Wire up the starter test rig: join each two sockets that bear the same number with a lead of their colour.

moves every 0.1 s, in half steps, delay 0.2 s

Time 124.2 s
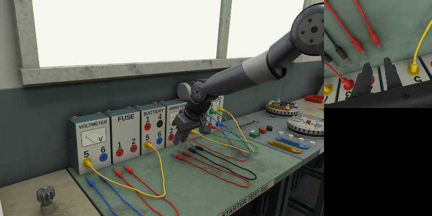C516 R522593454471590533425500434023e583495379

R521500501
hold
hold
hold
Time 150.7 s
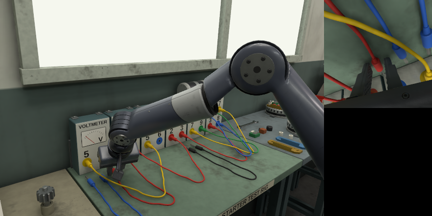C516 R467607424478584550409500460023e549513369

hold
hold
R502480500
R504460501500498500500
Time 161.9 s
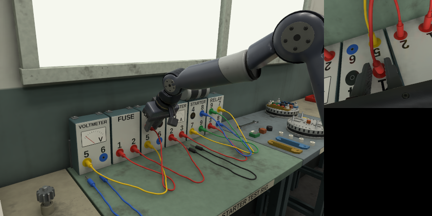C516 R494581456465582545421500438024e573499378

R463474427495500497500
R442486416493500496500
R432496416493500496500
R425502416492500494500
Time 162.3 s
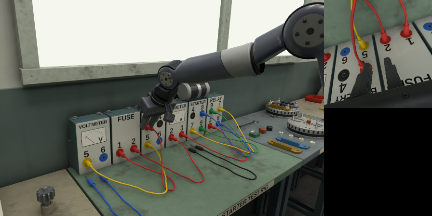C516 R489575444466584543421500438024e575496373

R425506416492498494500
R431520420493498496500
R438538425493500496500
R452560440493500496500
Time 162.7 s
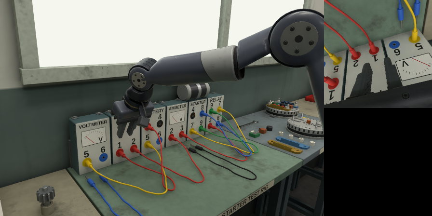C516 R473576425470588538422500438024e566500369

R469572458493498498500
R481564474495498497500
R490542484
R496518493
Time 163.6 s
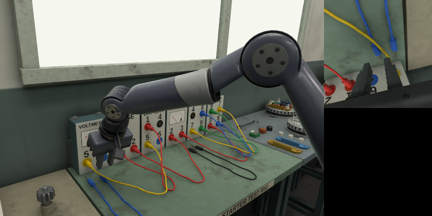C516 R462594412474591533422500437024e552509367

R505512505498500500482
R507528511
R501538514
R497538513500500498500
R496526509
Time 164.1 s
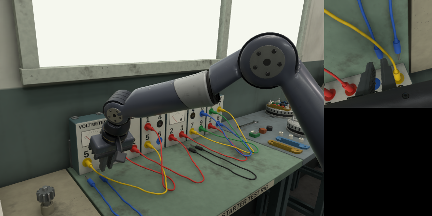C516 R463598414474591532422500437008e552510368

R497512505
R495502497
R494500493
R497498495
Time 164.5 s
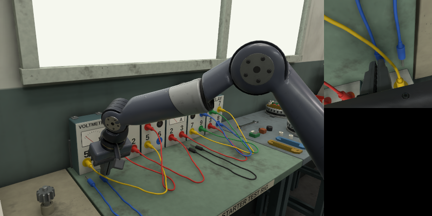C516 R461603416474591532422500437002e549513369

R501498498500500500522
hold
hold
hold
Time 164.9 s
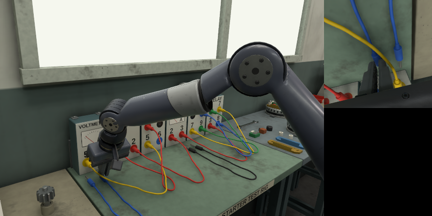C516 R461604415475591532422500437010e548514369

hold
R502506500
R502514500
R502514500
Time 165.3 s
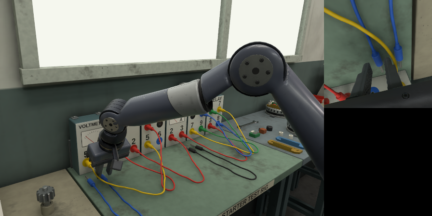C516 R461604415475591532422500437024e548514369

R502510500
R502506500
R502504500
hold
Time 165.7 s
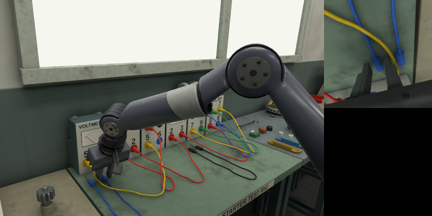C516 R461607415475591532422500438024e547515369

hold
hold
R502498500500500500476
hold
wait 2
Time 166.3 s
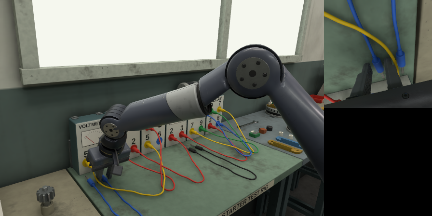C516 R460607415475591532422500438023e547515369

hold
hold
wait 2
R502484500
R502468500
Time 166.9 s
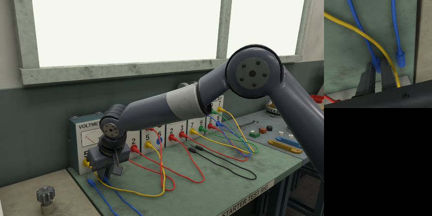C516 R460607415475591532422500438012e547515369

R509444502
R518432508500502502500
R528458520
R531496532500502500500
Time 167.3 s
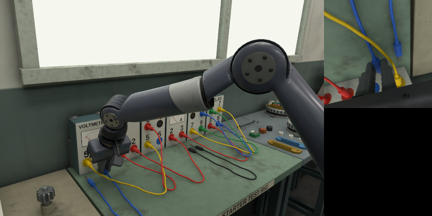C516 R461599415474591532422500438012e549512369

R516516531
R501516520
R496510509
hold
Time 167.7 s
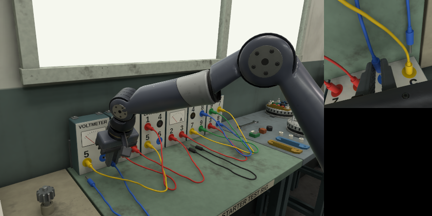C516 R465598421475591533421500439012e553510371

hold
hold
R500500502498500499500
R500500506
R496500509498500499500
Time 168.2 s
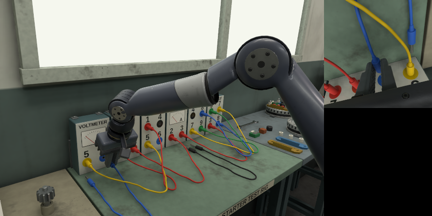C516 R465599422474591533421500439012e552511371

R493498512
R491498515
R490498517
R485498522
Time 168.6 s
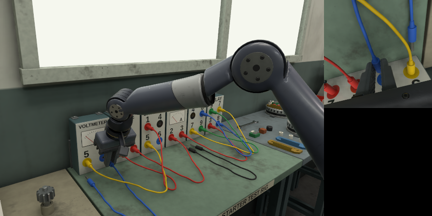C516 R463599423476592531421500438012e550513373

R485500522
R485500522
R485500524
R483500525
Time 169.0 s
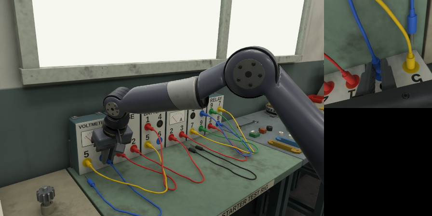C516 R460599427476592531421500438012e548517375

R487500522
R490500517
R491500515
R498500507
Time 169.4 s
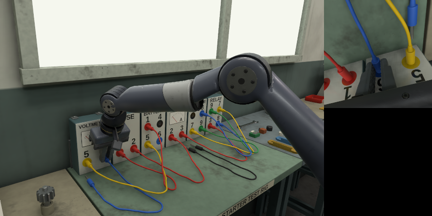C516 R459599429477593530421500438012e546520377

R504500499
R505500497
hold
hold
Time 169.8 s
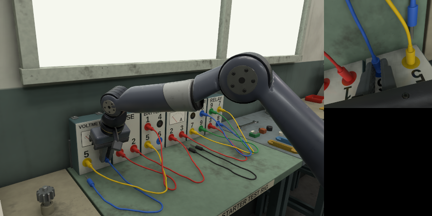C516 R459599429476592531421500438012e546519377

R506498499500500500511
hold
hold
hold
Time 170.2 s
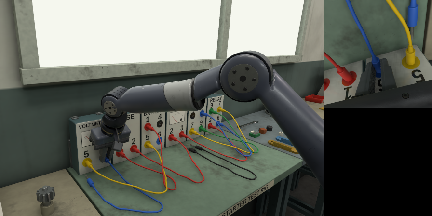C516 R459599429475592531421500438017e547518377

hold
hold
R508484490
R511468477500502500500
R506456449502508501500
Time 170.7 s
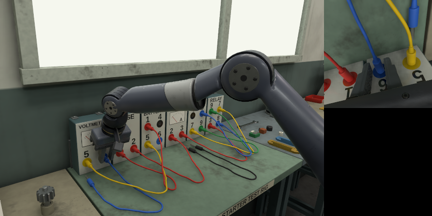C516 R459599429475592531421500438023e547518376

R495456423502512501500
R486462409502514501500
R478472413502516501500
R482482434502512501500
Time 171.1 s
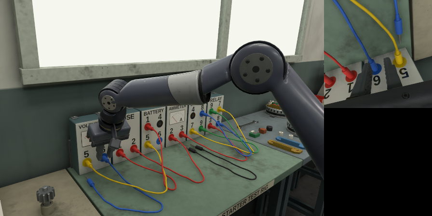C516 R459591419476591533418500442023e550513370

R490490459500508502500
R497494480
hold
hold
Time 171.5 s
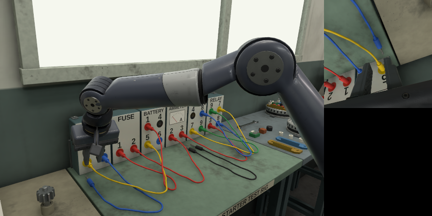C516 R456587404479590537413500450023e548512362

hold
R498516500500496500483
R493534504500492500500
R490550509500488500500
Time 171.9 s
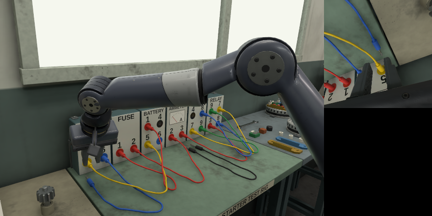C516 R455587404478590537413500450023e548512362

R487556514500486500500
R487552514500490500500
R491538513
R496522509
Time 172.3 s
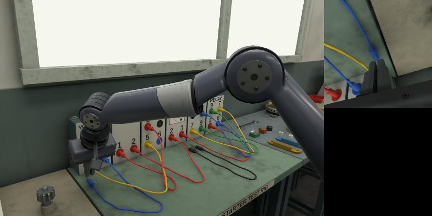C516 R452599406476591535418500443003e545516364

R500510506
R506502507
R510500506
R509498504
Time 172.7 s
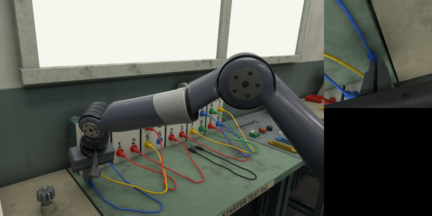C516 R451603408475591534419500442003e542519366

R504498501500500500521
hold
hold
hold
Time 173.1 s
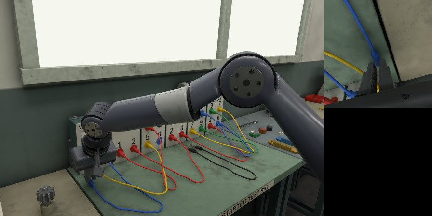C516 R452604408476591534419500442012e543518366

hold
R504506499
R504514499
R502514500
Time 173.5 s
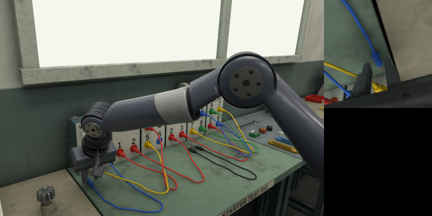C516 R452604408475591534419500442024e543518366

R502510500
R502506500
R502504500
hold
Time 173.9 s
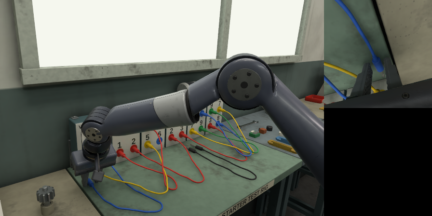C516 R452607408476591534418500442024e542519366

hold
hold
R502498501500498500476
hold
hold
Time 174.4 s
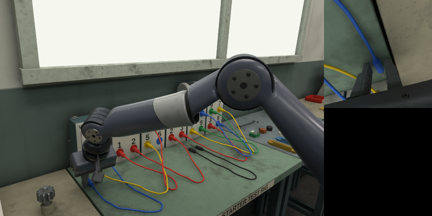C516 R452607408476591534419500442024e542520366

hold
hold
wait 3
R502480500
R502460500
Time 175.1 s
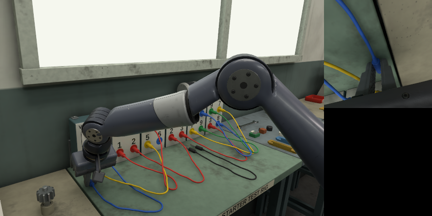C516 R452607408475591534419500441012e542520366

R504432499
R504408499
R507394502
R516398508
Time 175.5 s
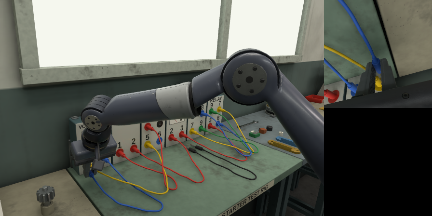C516 R452597408475591534419500441012e544517366

R542422527
R567450545500498500500
R580478558
R585494561
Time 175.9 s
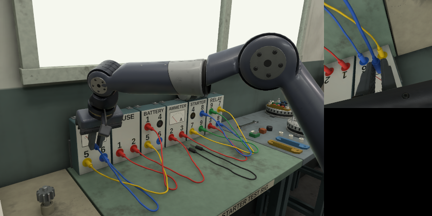C516 R458578413475591534419500441012e551510365

R588500563
R590498562
R588498563502498500500
R590500562
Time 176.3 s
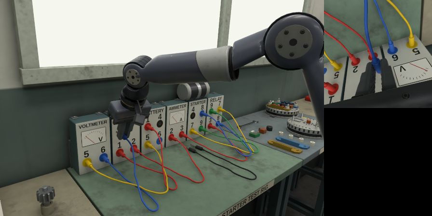C516 R476576426475591534420500440012e564501369

R587500561
R587498561
R588498563
R583506562500498498500
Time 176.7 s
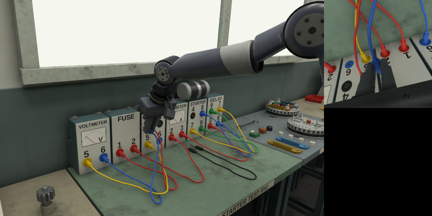C516 R495576440474590534420500440012e574496372

R565534556
R543564547
R517580535
R499580521
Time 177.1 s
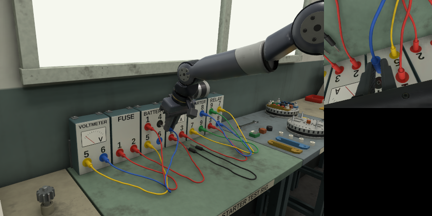C516 R511582453474591533421500439012e581495376

R492564510
R495540505500498502500
R499518502
R502506500500500500500
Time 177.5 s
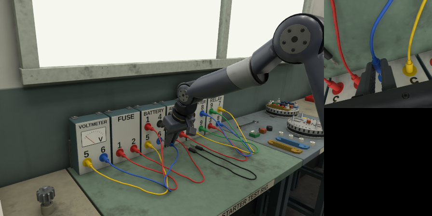C516 R511597457474591533421500439012e576500383

hold
hold
R499496502
R496494507498500499500
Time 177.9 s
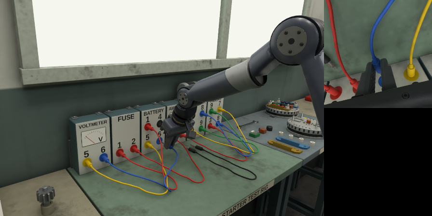C516 R511599457474591533421500438012e576501384

R492496510
R491498513
R491500515
R489498515
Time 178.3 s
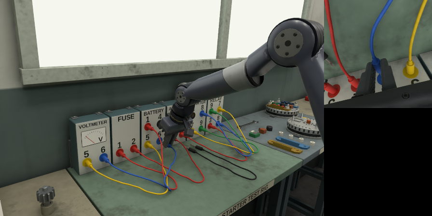C516 R509598459475591532421500438012e575502385

R488498517
R486498520
R485498522
R483498523
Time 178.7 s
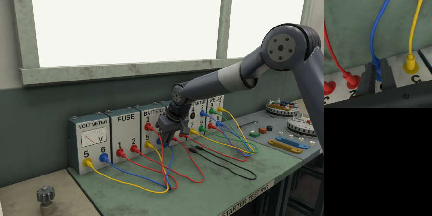C516 R506599462475591532421500439012e572504388

R482498525
R485498522
R488498517
R489498515
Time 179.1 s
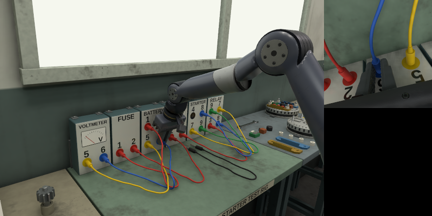C516 R504599465476592531421500438012e570507390

R496498507
R504498499
R505498497
hold
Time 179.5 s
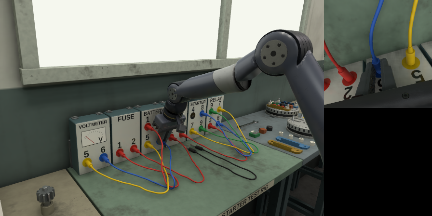C516 R504599465476592531421500438012e570507391

R503496497
hold
R503496497500500500511
hold
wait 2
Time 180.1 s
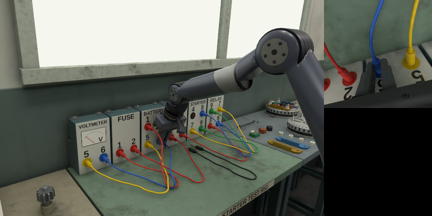C516 R504599465475591532421500438015e571507390

hold
hold
R507486494
R517476487
R541470484505500503500
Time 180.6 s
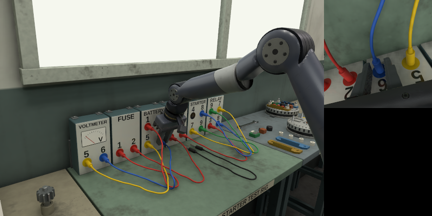C516 R505598465475591532421500438023e571506390

R566474486508500506500
R585482495510498508500
R592498504510498508500
R589506509510500508500
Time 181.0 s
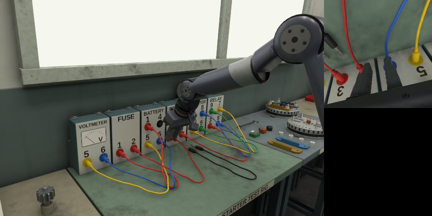C516 R515593462472589536421500438023e578500385

R576506508508500506500
R557504506505500505500
R536502503505500503500
R519502501
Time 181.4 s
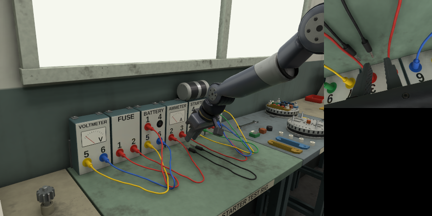C516 R533594464467585541422500438023e588495381

hold
hold
hold
hold
R503512495
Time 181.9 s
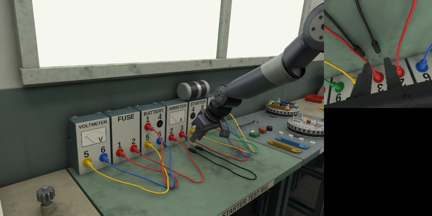C516 R536594464466584543422500438023e591494380

R502526493
R498538499
R492544508500498500500
R489540513
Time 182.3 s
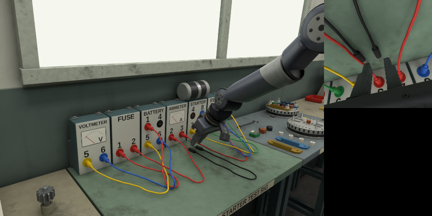C516 R536598464466584543422500438023e590494381

R491530513
R494516508
R497508505
hold
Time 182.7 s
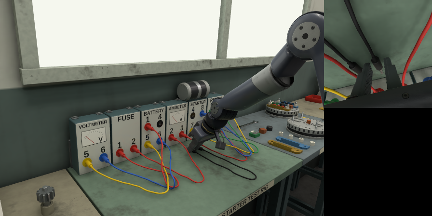C516 R534606466466584542422500437023e586498387

hold
R502500500500500500476
hold
hold
hold
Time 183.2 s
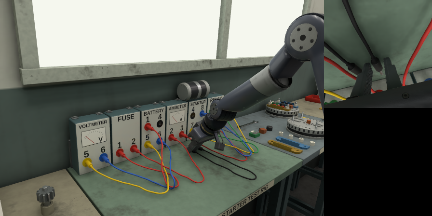C516 R533607466466584542422500437019e586499388

hold
hold
R502482500
R500462498
R487436491
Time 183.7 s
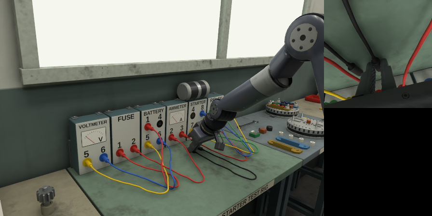C516 R533607466466584542422500437012e586499388

R472420480500502500500
R450420465
R433434455498502500500
R425446457
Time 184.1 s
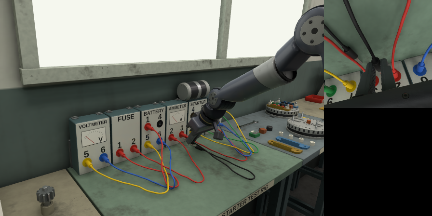C516 R530594465466584543422500437012e588495381

R428456468
R446472489500500500500
R467488508
R486496512
